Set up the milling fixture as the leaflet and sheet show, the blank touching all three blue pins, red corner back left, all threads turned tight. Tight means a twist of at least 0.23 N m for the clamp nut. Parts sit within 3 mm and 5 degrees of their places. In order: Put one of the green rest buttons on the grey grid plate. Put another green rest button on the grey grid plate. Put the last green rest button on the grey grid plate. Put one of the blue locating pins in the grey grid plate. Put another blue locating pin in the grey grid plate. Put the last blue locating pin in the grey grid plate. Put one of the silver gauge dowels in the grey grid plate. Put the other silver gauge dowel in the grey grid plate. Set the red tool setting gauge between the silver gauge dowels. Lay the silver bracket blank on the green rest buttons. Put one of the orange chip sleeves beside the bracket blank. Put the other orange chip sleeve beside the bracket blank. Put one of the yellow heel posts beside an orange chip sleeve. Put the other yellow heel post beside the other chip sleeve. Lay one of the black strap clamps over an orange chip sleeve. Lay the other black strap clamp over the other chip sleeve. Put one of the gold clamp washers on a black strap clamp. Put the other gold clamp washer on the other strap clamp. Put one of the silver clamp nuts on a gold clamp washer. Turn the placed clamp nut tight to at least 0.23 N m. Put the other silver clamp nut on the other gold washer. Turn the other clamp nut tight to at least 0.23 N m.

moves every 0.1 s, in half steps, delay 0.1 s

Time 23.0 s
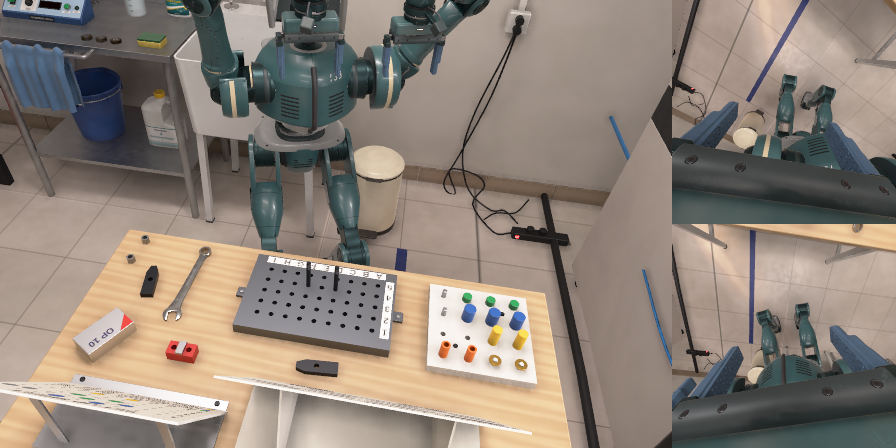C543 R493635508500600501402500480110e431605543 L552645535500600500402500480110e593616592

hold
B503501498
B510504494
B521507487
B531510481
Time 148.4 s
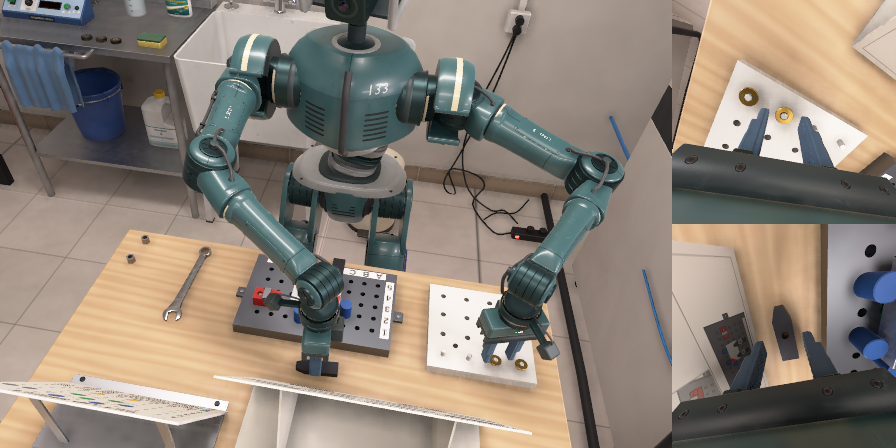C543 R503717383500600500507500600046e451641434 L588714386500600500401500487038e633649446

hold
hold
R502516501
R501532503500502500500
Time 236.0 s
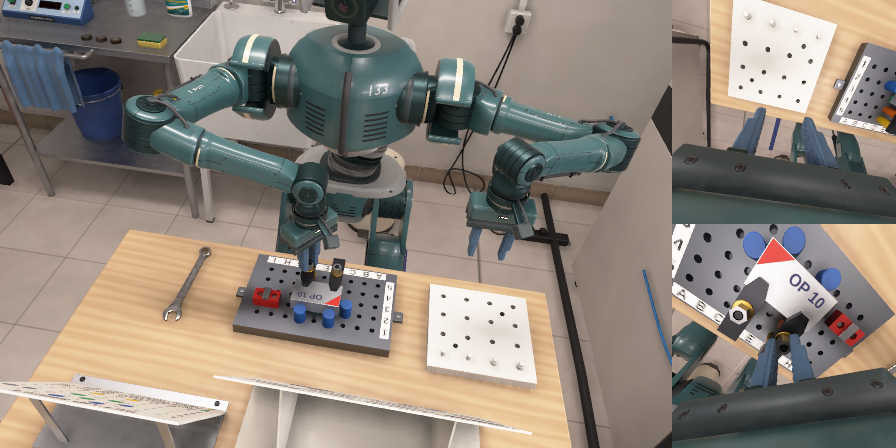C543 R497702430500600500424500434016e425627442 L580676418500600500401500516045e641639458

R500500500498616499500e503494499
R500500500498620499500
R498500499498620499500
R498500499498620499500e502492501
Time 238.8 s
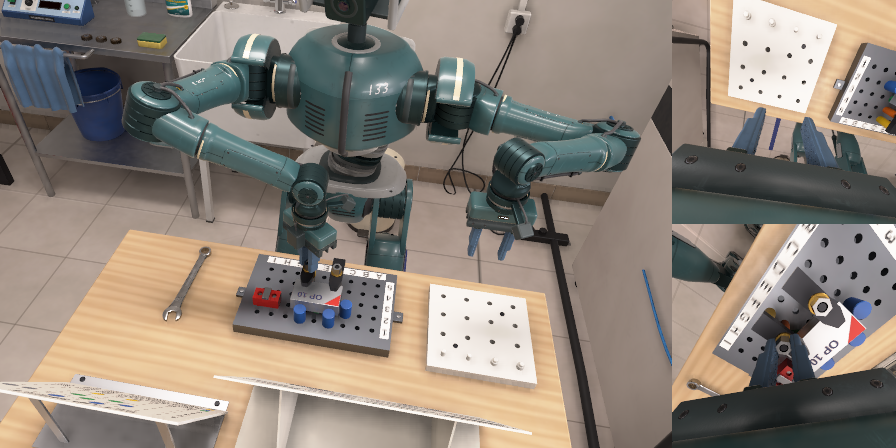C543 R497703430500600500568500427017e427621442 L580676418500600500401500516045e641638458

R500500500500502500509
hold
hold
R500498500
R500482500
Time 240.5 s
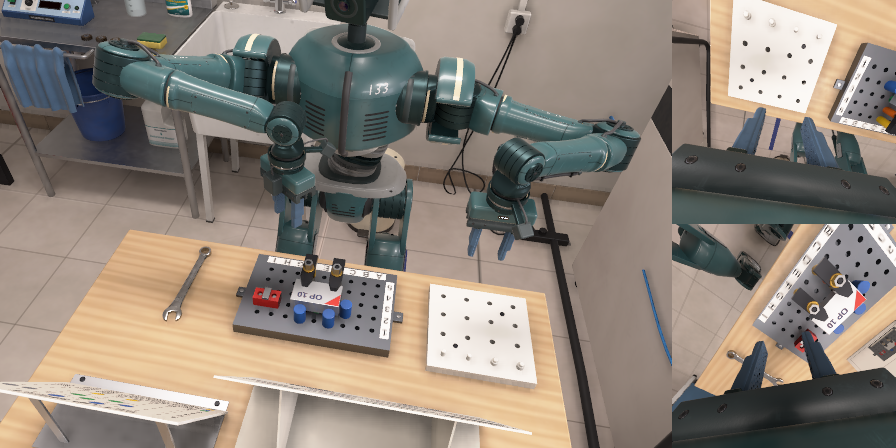C543 R486677439500600500567500426045e413609456 L580676418500600500401500516045e641638458

hold
hold
hold
hold
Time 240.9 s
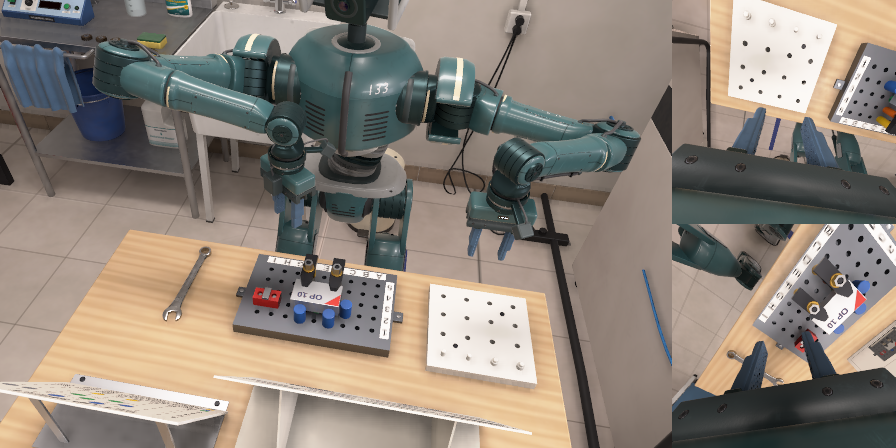C543 R486677439500600500567500426045e413609456 L580676418500600500401500516045e641638458

hold
hold
hold
hold
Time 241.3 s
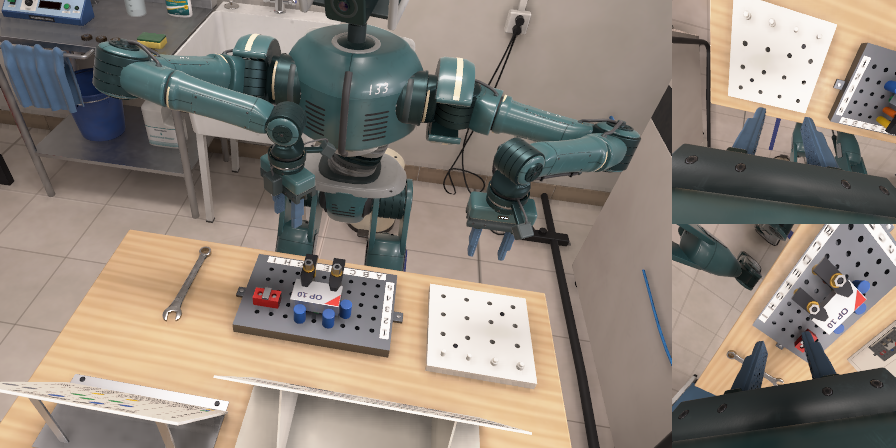C543 R486678439500600500567500426045e413609456 L580676418500600500401500516045e641638458

done
